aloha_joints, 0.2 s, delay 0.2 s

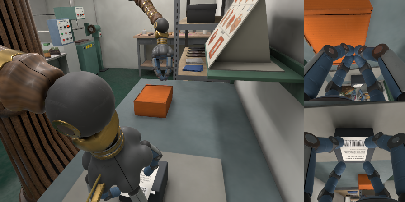R joints 72 84 -113 73 117 -64 -135, 655 -570 137, 6 39 -92, -60 75 28, 64, tips 0 -42 179, 41 0 179, 0 41 179, -42 0 179. L joints 44 90 -118 101 97 -42 -90, 678 123 157, 6 -38 -92, 78 59 -19, 7, tips 0 13 179, 12 0 179, 0 -13 180, -13 0 179. Torso joints 472. Base. Camera 757 -877 500, -13 89 -44, 99 13 -4
[0.760, 1.577, -2.057, 1.761, 1.695, -0.730, -1.572, 0.03, 0.000, 0.013, 0.179, 0.012, 0.000, 0.179, 0.000, -0.013, 0.180, -0.013, 0.000, 0.179, 1.253, 1.465, -1.975, 1.268, 2.034, -1.114, -2.361, 0.33, 0.000, -0.042, 0.179, 0.041, 0.000, 0.179, 0.000, 0.041, 0.179, -0.042, 0.000, 0.179, 0.472, 0.000, 0.000, 0.000]

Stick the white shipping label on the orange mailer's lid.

[0.761, 1.578, -2.056, 1.763, 1.696, -0.730, -1.571, 0.02, 0.000, 0.011, 0.178, 0.012, 0.000, 0.179, 0.000, -0.012, 0.179, -0.011, 0.000, 0.179, 1.229, 1.412, -1.998, 1.209, 2.018, -1.086, -2.396, 0.33, 0.000, -0.042, 0.179, 0.042, 0.000, 0.179, 0.000, 0.042, 0.179, -0.042, 0.000, 0.179, 0.471, 0.000, 0.000, 0.000]
